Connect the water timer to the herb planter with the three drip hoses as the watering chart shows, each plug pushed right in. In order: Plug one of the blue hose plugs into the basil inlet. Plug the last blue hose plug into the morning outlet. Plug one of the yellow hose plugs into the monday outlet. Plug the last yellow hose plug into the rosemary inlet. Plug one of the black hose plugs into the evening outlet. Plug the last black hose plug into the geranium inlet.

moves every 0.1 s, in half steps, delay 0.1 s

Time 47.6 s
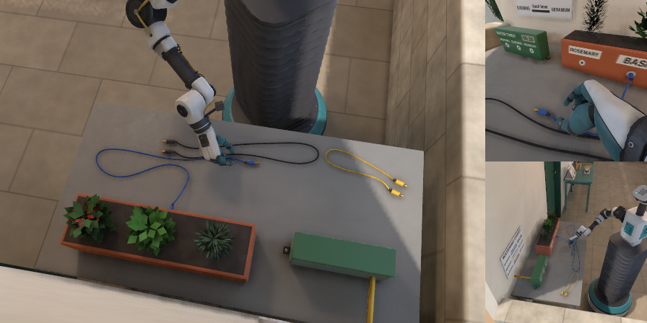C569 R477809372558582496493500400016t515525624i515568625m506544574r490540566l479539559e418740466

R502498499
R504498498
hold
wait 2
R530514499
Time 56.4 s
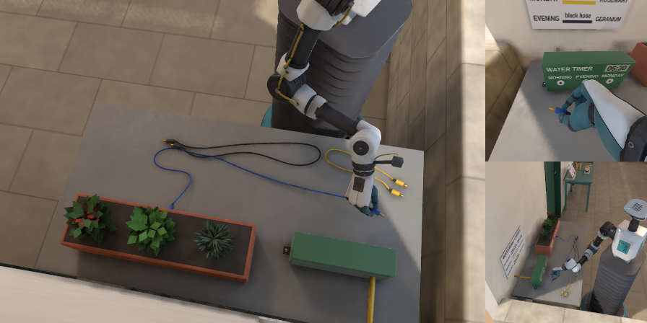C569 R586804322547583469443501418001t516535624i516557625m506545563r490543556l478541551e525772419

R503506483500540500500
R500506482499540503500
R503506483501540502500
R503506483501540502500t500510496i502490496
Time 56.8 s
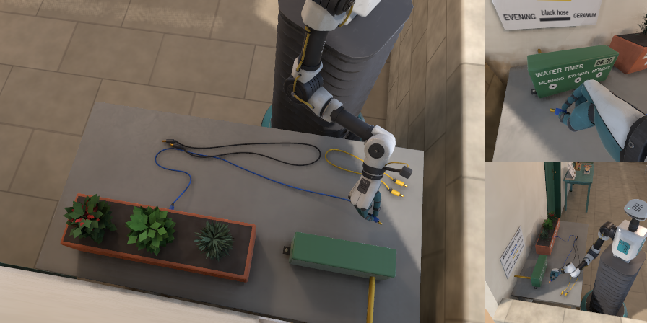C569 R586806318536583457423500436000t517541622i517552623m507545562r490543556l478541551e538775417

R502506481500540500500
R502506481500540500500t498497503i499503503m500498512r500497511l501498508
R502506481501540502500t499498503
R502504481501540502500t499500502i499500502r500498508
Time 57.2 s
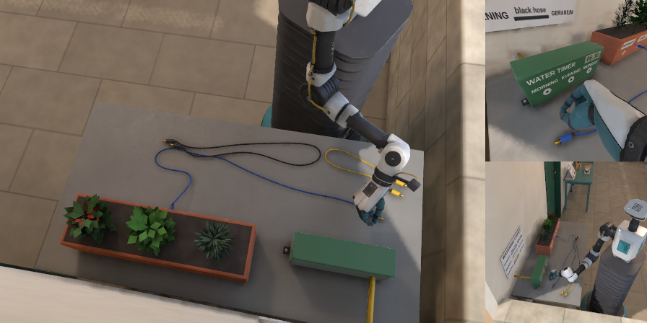C569 R586808314523583449408501460000t516541623i517552624m507544565r490542558l478541553e550774412

R500504482500540500500t500502500i500497500
R500502482500540500500t501510497i502490497m500500499r500500499
R500502482500540500500t501517494i503483493m500500497r500500497l500500497
R502500481500540500500t502520492i504480491m500500497
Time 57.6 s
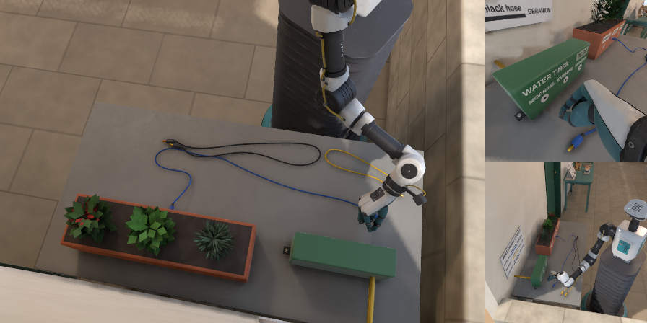C569 R585809309507583445401500487000t515541625i517552626m507543574r490540566l479539559e562770405

R501500484502538499500m500500497r500500497l501500497
R500498487503532501500m500500497r500500497l501501498
R498498492501526502500m500500497r500500497l501501498
R498496496500516500500m500500497r500500497l500500498
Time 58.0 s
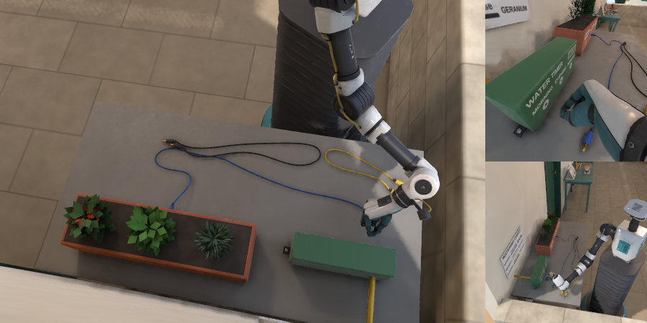C569 R585810306493584446401500513000t514542624i517551625m507543570r490540562l479540555e572763396

Rm500500497r500501497l500500498
Rm500500497r500501497l500500498
Rm500500497l500501498
Rr500501498
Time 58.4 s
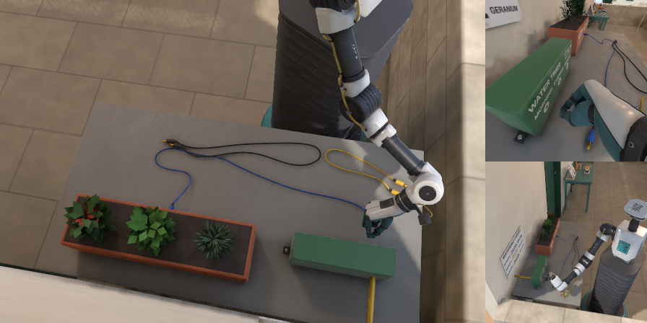C569 R584810305489584446402500521000t514542624i517551625m507543566r490541558l479540553e574760393

Rm500501498l500501499
Rr500501499l500501499
Rm500501499r500502499
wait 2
R496494511500484500500t502516493i503484493m500500501r500500501l500500501
R493492519498470501500t502503498i501497498m500499505r500498503
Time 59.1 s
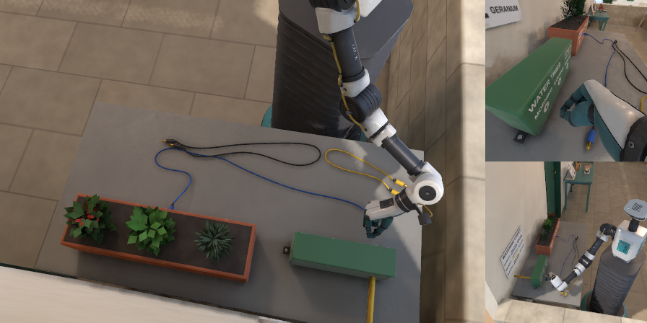C569 R584810305490584446402500519000t514542624i517551625m507545563r490543556l478542551e574760393

R491490527498462501500t501489500i499512500m500501507r500499505l501498504
R490486529498460501500t500484500i498517500m500499509r500498505l501497507
R489488532497460499500i498514501m500499507
R488490530497460499500i499507500r500500502
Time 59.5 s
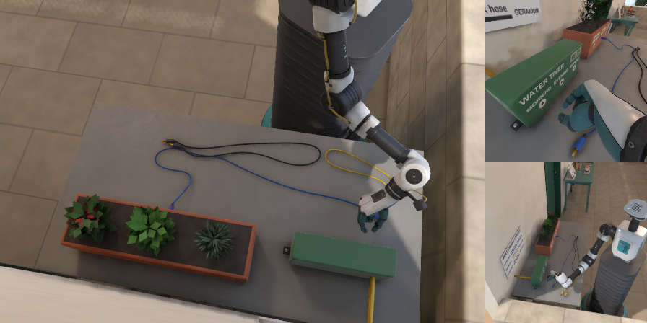C569 R583808310504583445400500493008t515531624i516564625m507544572r490541561l479539557e564769402

R490492529500460500500r500500502l500500502
R489492528500460500500
R487494528498460501500r500500502
R487494528497460499500r500500502
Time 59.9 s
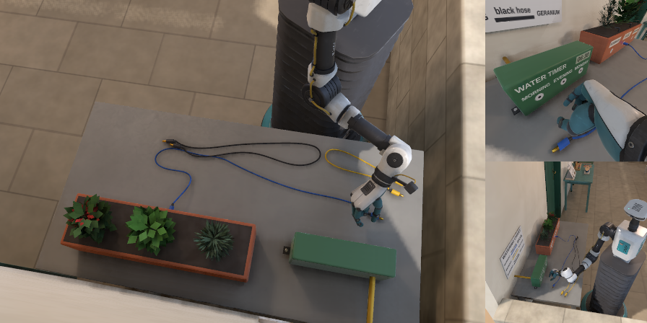C569 R581807315519583448406500466014t515526624i515567625m507543574r490541564l478539559e550774412

R488494530497460499500
R487496528499460498500
R487498528500460500500
R489498528500460500500
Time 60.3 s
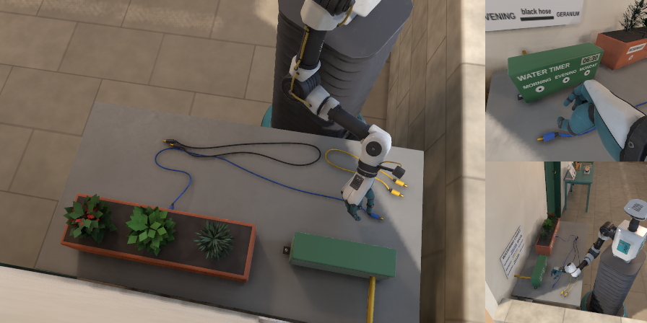C569 R579807321533583455419500441015t515526624i515568625m507543575r490541565l478539559e535774419

R491500527499462498500
R492502526499462498500
R494504525497460499500
R497508521497460499500
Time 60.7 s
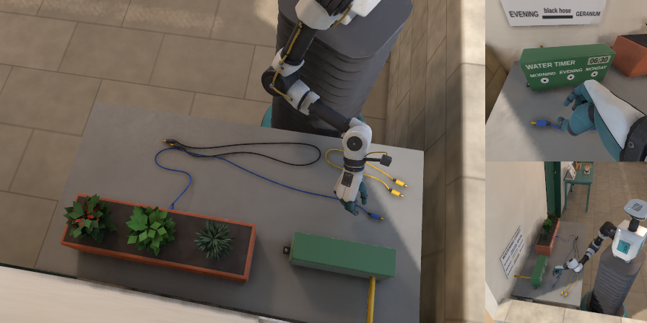C569 R577808327545582465438500421015t515526624i515568625m507543575r490541565l478539559e519771423

R500510513500466500500
R504508505500474500500
R504502500500484500500
hold
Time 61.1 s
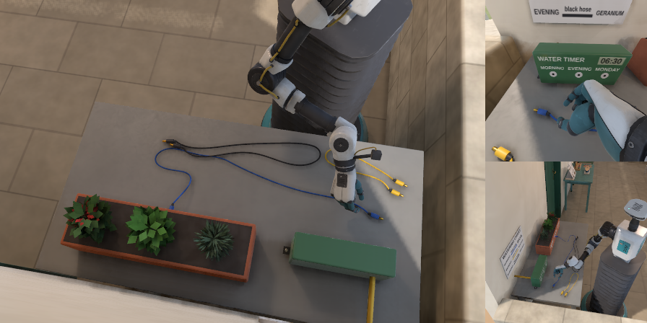C569 R578810329552582475457500410015t515526624i515568625m507543575r490541565l478539559e508766422

hold
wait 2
R504498498
hold
hold
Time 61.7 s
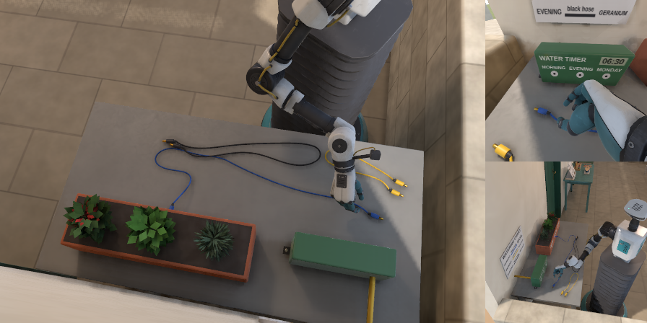C569 R578810329552582476458500409015t515526624i515568625m507543575r490541565l478539559e507765422

hold
R529514486
R554530474500498500500
R565542469
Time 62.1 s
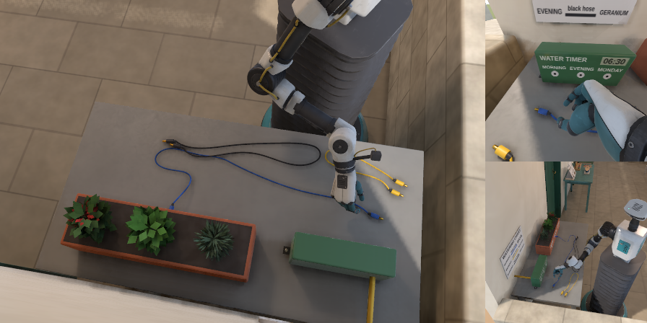C569 R579811328552582476458500409015t515526624i515568625m507543575r490541565l478539559e510767421

R554542474500498500500
R535534485
R515524495
hold
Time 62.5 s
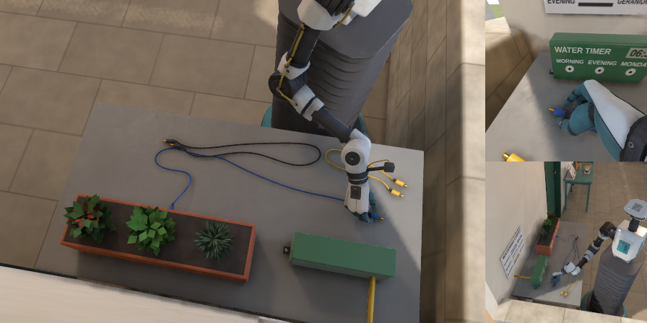C569 R590819323553582477459500409015t515526624i515568625m507543575r490541565l478539559e525773420

hold
R501498502
Rt500504500i500496500
hold
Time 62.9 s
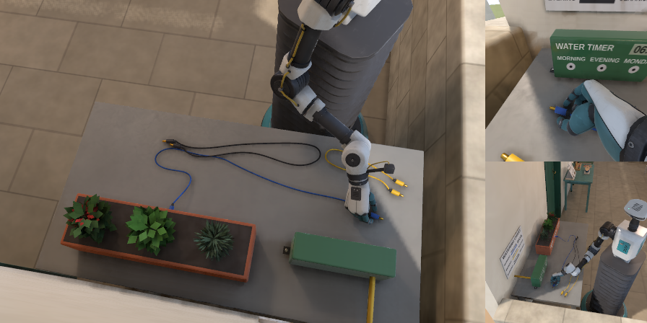C569 R590821323553582477459500409015t515526624i515568625m507543575r490541565l478539559e526773420

Ri500496500
Rt500503500i500495500
Rt500503500
Ri501495500
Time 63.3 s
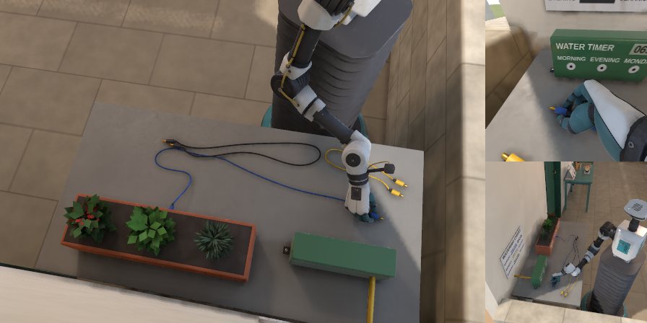C569 R590821323553582477459500409008t515530624i515563625m507543574r490541565l478539559e526773421

Rt500503500i501495500
Rt500503500i501495500
Ri500496498
Rt500510497i501490496m500500497r500500498l500500498
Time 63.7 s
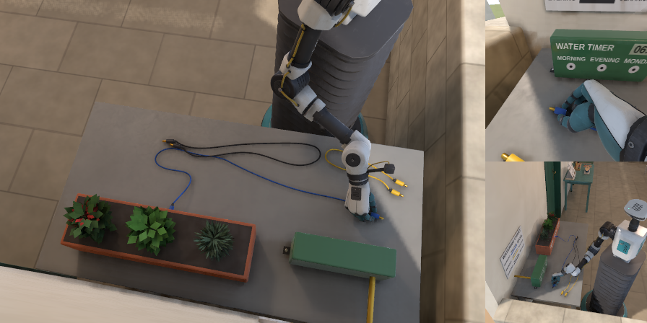C569 R590821323553582477459500409004t515532624i516559626m507543574r490541565l478539559e526773421

Rt501517494i502484493r500500497l501500497
R500496500t502518494i503484494m500500497
R500488500t501511496i502489496m500500497r500500497l501501497
R501480502t501506498i501494498m500500497r500500497
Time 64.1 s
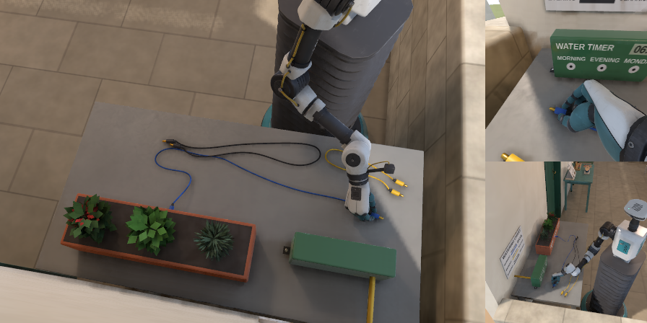C569 R590821323553582477459500409002t515533624i516557625m507543572r490541563l479539557e526773420

R503466501m500500497l500500498
R503448501m500500497r499500497l500500498
R503434501m500500497l500500498
R501426502
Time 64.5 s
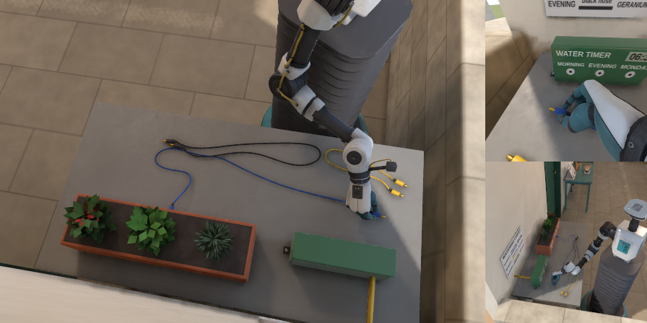C569 R590814323553582476459500409003t515532624i516557625m507544568r490540560l479540554e524772420

R501440502m500500497r500501498l500501498
R503468501
R503490501
Rm500501498r500502499l500501499
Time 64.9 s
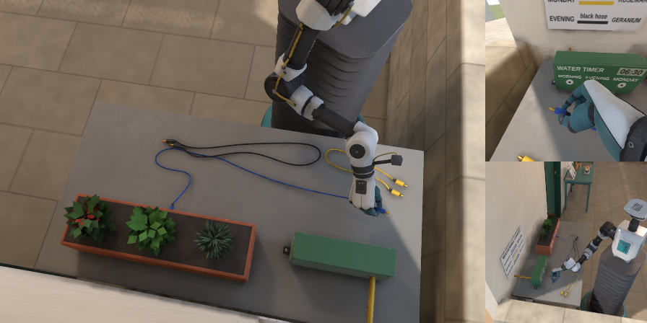C569 R590804323553582477459500409003t515532624i516557625m507544564r490541557l478541552e521771417

hold
hold
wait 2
R500498496500516500500
R497498490501532502500
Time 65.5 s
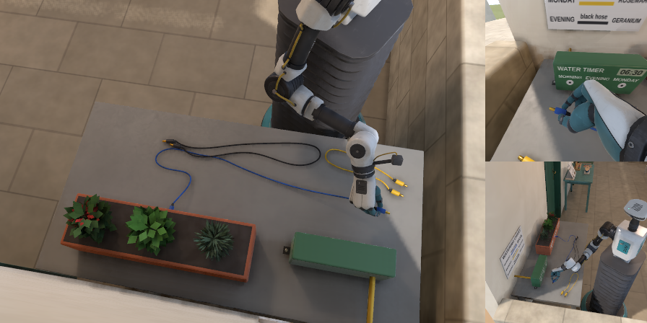C569 R590804323553582477459500409004t515532624i516557625m507545563r490543556l478542551e521771417

R498498486501540502500
R497502484501540502500t502508498
R497504484501542502500t502510497i501491497
R497506484501542502500t502508498i501493498
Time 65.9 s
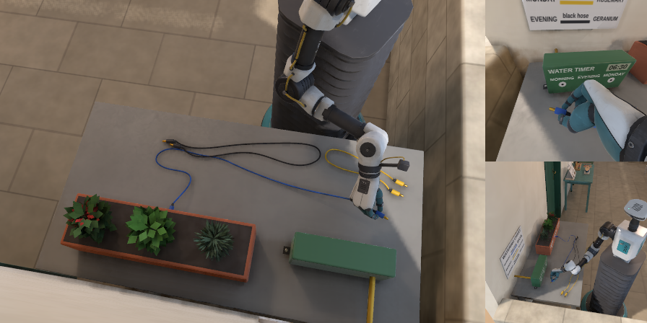C569 R589804320545582465438500421004t515532624i516557625m507545563r490543556l478542551e531774418

R497506484500540500500t501507498i501494498
R497506484500540500500
R497506484501542502500
R497506484501542502500
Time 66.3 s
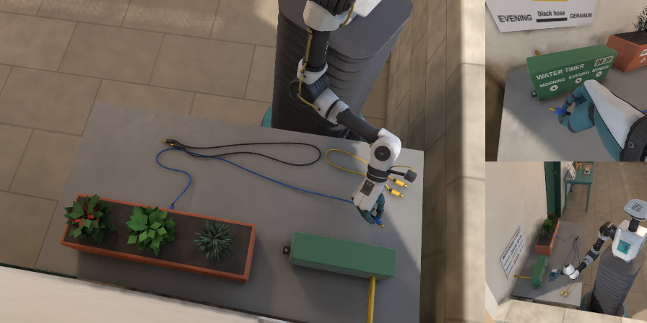C569 R587806316534582454419501442003t515533624i516558625m507545563r490543556l478542551e543775416

R497506484501542502500
R498506481501540502500
R498506481501540502500
R498506481500540500500t502506498
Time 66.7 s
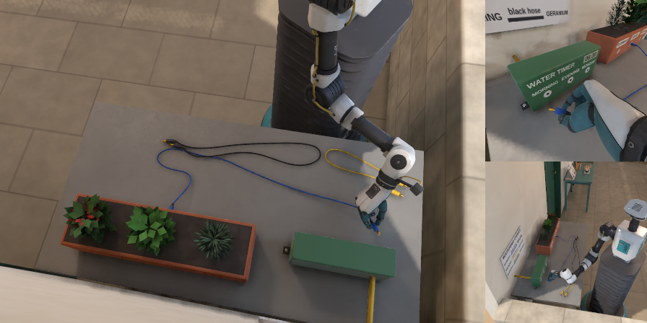C569 R586808312518583447405500467003t515533624i516558625m507545563r490543556l478542551e554773410

R498504483500542500500
R498502481502542499500
R498502483502540499500t502507498
R498502483500540500500
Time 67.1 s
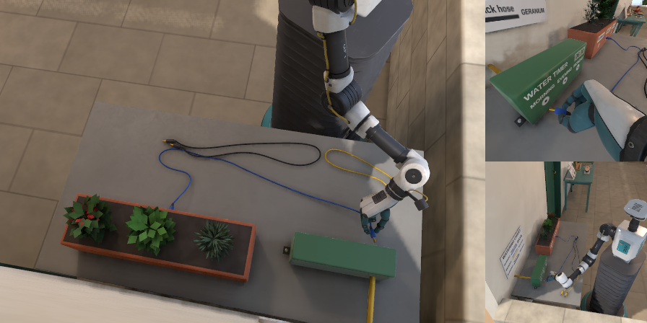C569 R585809307503583445400500496003t516533623i516558625m507545563r490543556l478542551e565768402

R500500487501534502500t501508498i501492497
R500496491503528501500
R501496497502516499500
hold
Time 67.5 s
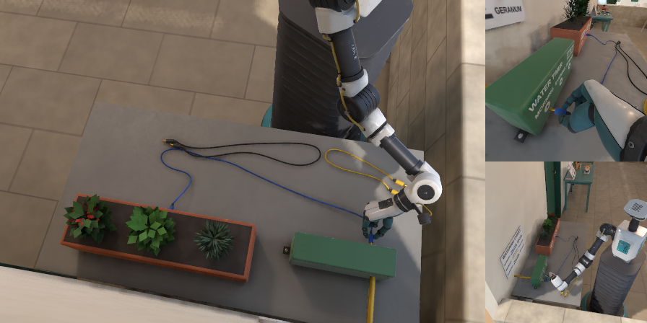C569 R584810304489584446402500520003t515533623i516557625m507545563r490543556l478542551e574760393

hold
hold
hold
hold
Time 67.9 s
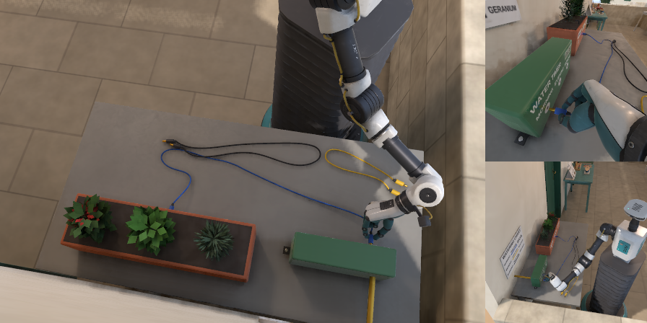C569 R584810304488584447402500522003t515533624i516557625m507545563r490543556l478542551e575759392

R499496503
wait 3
R498494501
R497492499
R496492497
hold
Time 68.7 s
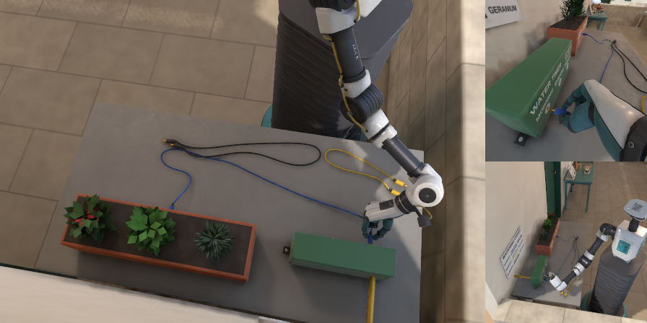C569 R584810304488584447402500522003t515533624i516557625m507545563r490543556l478542551e575760392

R499496498
R499496498
R499496498
R497496499t503508498i501493498
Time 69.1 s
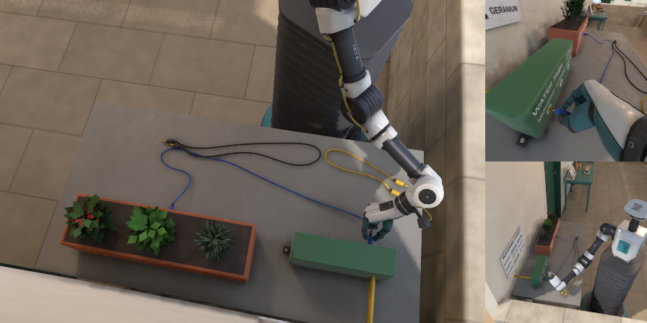C569 R583810303488584447402500522003t515533624i516557625m507545563r490543556l478542551e575759391

R499496498
R499496498
R498496496
hold
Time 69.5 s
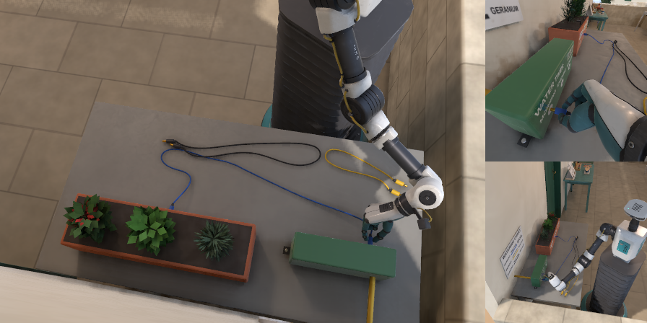C569 R583810302488584447402500522003t516534623i516558625m507545563r490543556l478542551e575758390

hold
R499496498t502509498i501490497
Rt502511497i502488496
Rt503512496i502486495
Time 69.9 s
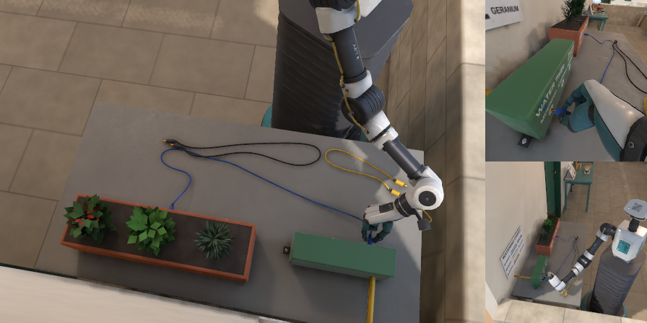C569 R583810302488584447402500522003t516534623i516558625m507545563r490543556l478542551e575758390

Rt504514495i503485494
Rt504516494i503483493
hold
Rt503515495
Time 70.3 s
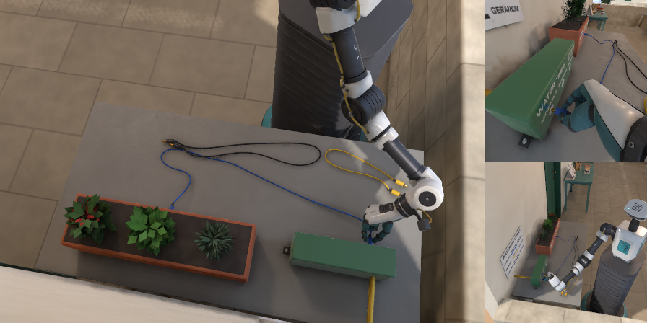C569 R583810302488584447402500522002t515535623i516558625m507545563r490543556l478542551e575758390

hold
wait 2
R499496498
R501496493
R500494491
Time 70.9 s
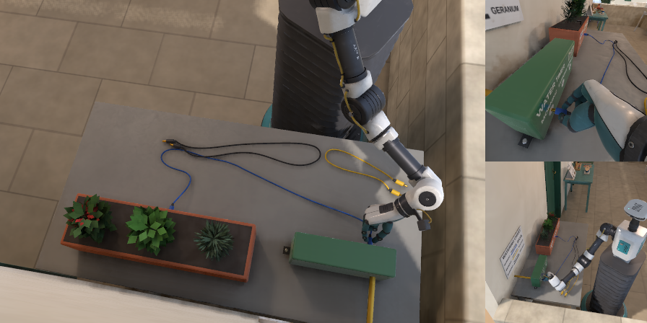C569 R583810302488584447402500522002t515535623i516557625m507545563r490543556l478542551e576758390

R500494491t503511496i502487495
Rt501504499i501496499
R500496504t500499500i500501500
R503500521498498501500t500497500i500503500
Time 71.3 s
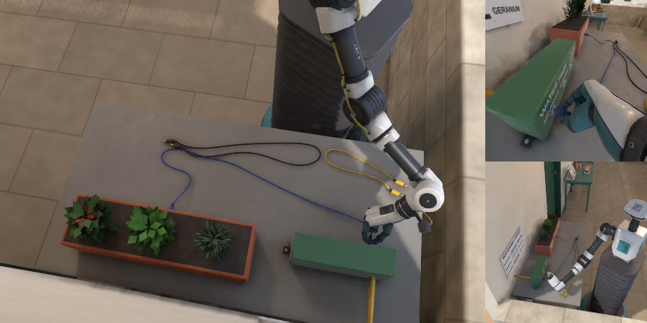C569 R583810300488584447402500522002t515534623i516558625m507545563r490543556l478542551e576757389

R508504536500494500500t500497500i499503500
R508502531
R504498518t500499500i500502500m500500501
Ri500502500m500500502r500500503l500499501
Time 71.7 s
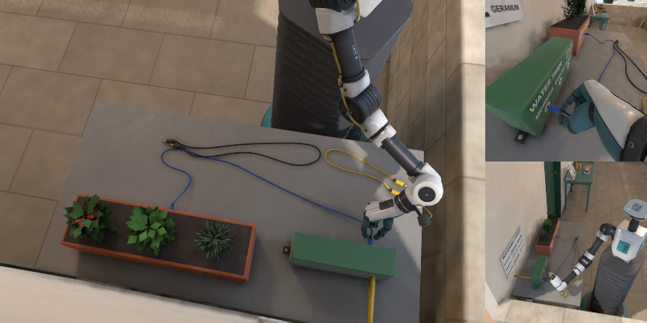C569 R584811305489584447402500520007t515531623i515561625m507545563r490543556l478542551e574761393

Rt500503501i500496500m499499512r500497510l501497509
Ri500495500
Rl501499506
Rt500501500
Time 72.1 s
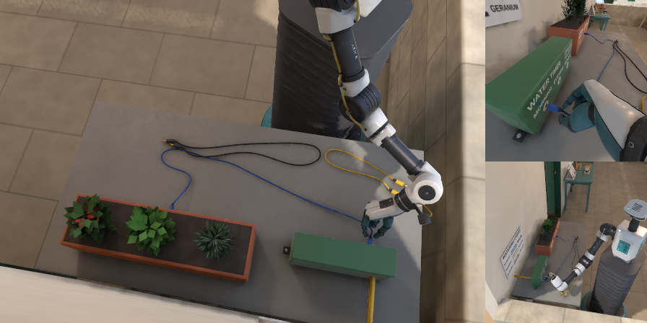C569 R585811305489584447402500520004t515533624i516559626m506543572r490540564l479539558e574761393

Rt500505498i501494498m500500499r500500499l500501500
Rt501511496i502488495m500500497r500500497l500500498
Rt502516494i503483493l501500497
R498496496t502516495i503484494m500500497r500500497l501500497
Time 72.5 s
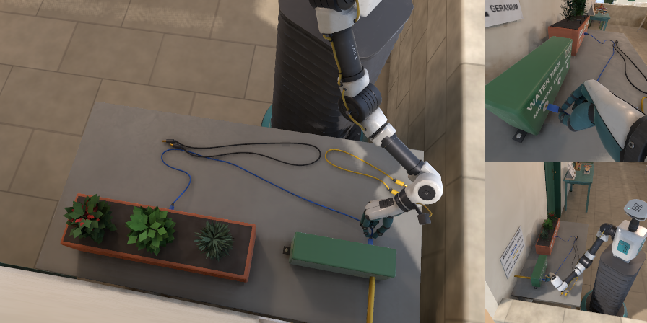C569 R584811305489584447402500520000t515536623i516556625m506544573r490540565l479539559e574761393

R498496492m500500497r500500497l501501497
R498494487t502515495m500500497r500500497
R499492485t502516494i503483493m500500497r500500497l500500498
R500492482m500500497r500501497l500500498
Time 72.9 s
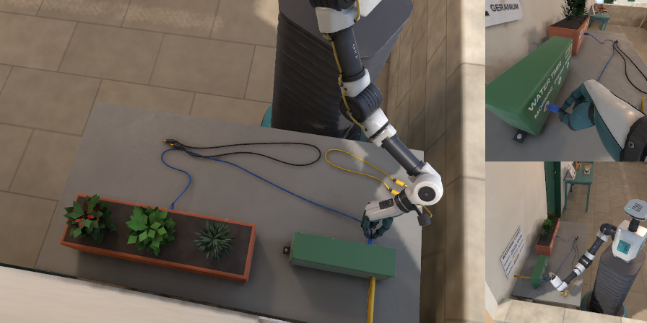C569 R584811305489584447402500520000t515537623i517555625m506544569r490540561l479540555e575760392

R499492480m500500497l500500498
R500494482m500500497r500501498l500501498
R499492480m500500497
Rr499501499l500501499
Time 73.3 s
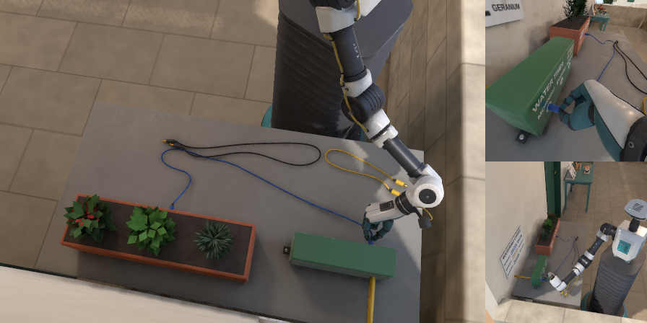C569 R584811303489584447402500520000t514538623i520555625m506544566r490541558l479540552e576758391

R500492487m500501498l500501499
R498492492r500501499
R499494498r500501499
R499496503r500501499
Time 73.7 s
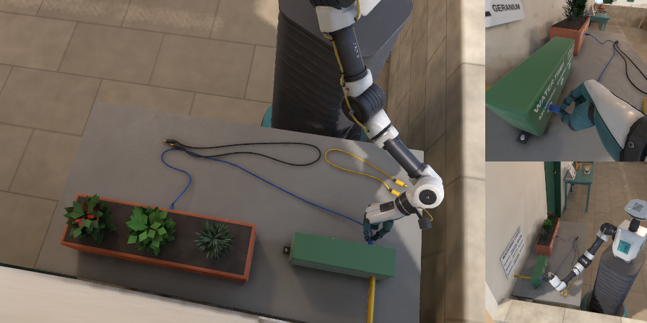C569 R584810303489584447402500520000t513538623i520555625m506545563r490542557l478541551e576758390

R501496506r500501499
hold
hold
hold
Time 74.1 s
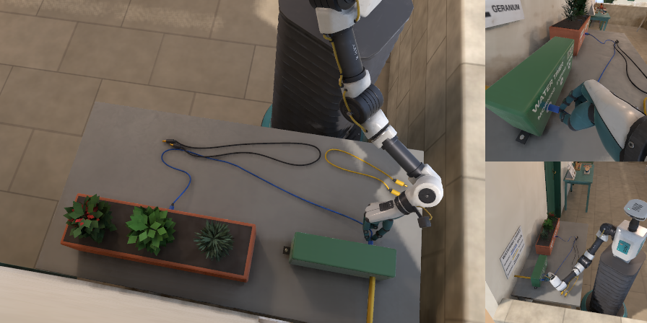C569 R584810303489584447402500520000t514538623i520555625m506545563r490543556l478541551e575760392

Rt503513495i499485493m500500501r500500501
Rt502504498i498494497m500499505r500499504l500499501
Rt501492501i497507500m500499509r500498508l501498505
R500496504t502489501i498513501m500501507r500499505l501498508
Rt502489501i498514501m500500503
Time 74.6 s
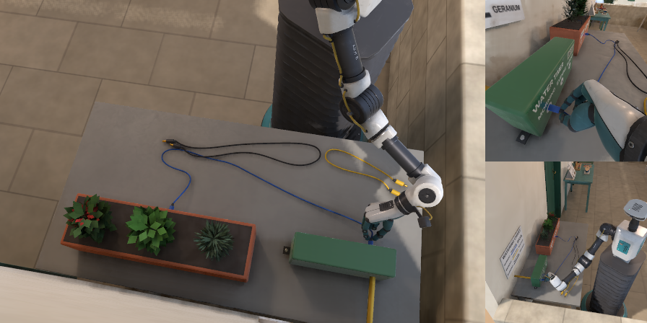C569 R584810303489584447402500520003t514534624i517558625m506544570r490541561l479540554e575760392

Rt501494500i498507500m500500502r500500502
Rt500498500m500500502
Rm500500502r500500502
R500488509r500500502
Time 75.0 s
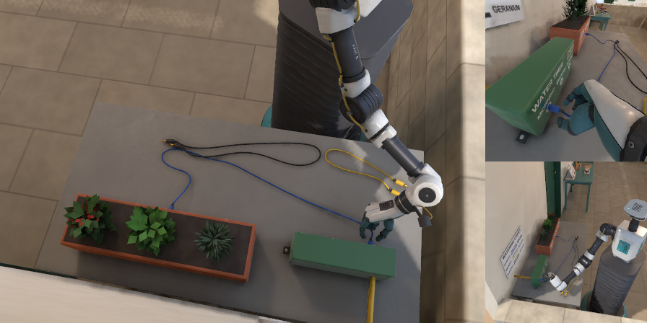C569 R584810303490584447402500520016t515525624i515568625m506544573r490541564l479539559e575760392

R503470521m500499501
R507456537i500499500r500499501
R508448549m500500501
R508450554
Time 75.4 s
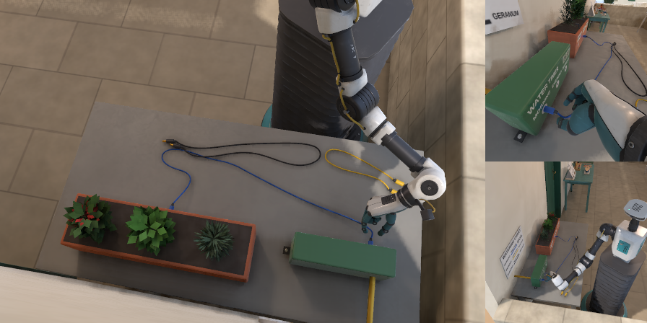C569 R585805308490584447402500519016t515525624i515568625m506543574r490540566l479539559e573762395

R510456553
R508470540
R503482521
hold
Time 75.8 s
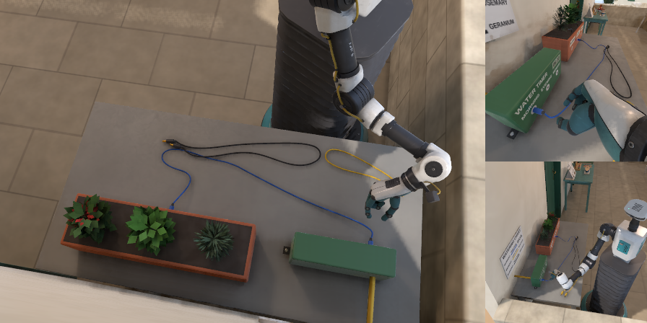C569 R587797317490584446402500519016t515525624i515568625m506544574r490540566l479539559e572766402

hold
R501498502 B499500501
B492504507
B479509517
